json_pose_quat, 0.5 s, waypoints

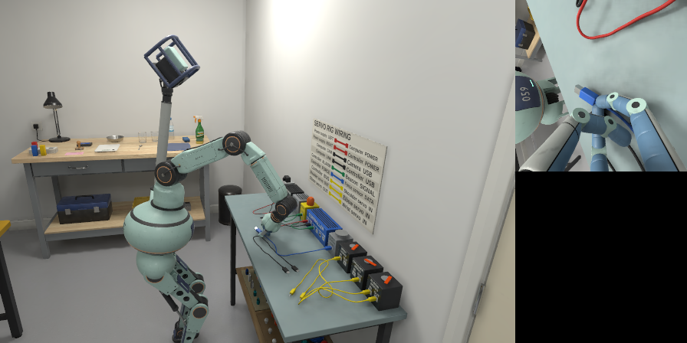R 383 -186 16, -24 56 -80, 32 -73 -61, 13, tips 0 28 102, 5 -2 141, -9 0 144. Base. Camera -18 -1521 795, 25 91 -32, 97 -26 3
{"arm": {"position": [0.383, -0.186, 0.016], "rotation": [0.313, -0.928, -0.192, 0.065], "gripper": 0.013, "thumb": [0.000, 0.028, 0.102], "index": [0.005, -0.002, 0.141], "middle": [-0.009, 0.000, 0.144]}, "base": [0.000, 0.000, 0.000]}

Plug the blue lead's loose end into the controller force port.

{"arm": {"position": [0.384, -0.187, 0.021], "rotation": [0.310, -0.931, -0.185, 0.060], "gripper": 0.015, "index": [-0.010, -0.004, 0.131], "middle": [0.007, -0.002, 0.135]}}
